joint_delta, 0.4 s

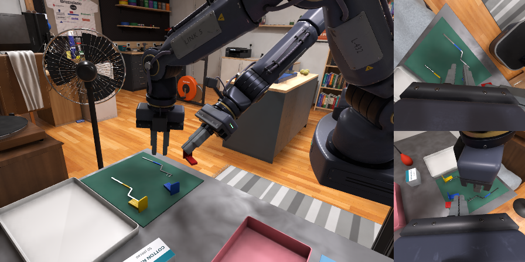R joints -63 75 -11 71 -45 -2 45, 430 421 95, 40 67 -63, 86 -52 0, 1. L joints 42 37 26 85 -39 54 -55, 507 437 73, 10 -4 -99, -80 -60 -6, 16. Torso joints 541. Camera 155 846 356, 47 -79 -39, -85 -52 4

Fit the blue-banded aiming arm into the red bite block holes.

R434506434518539490547499 L387561459443425594524500
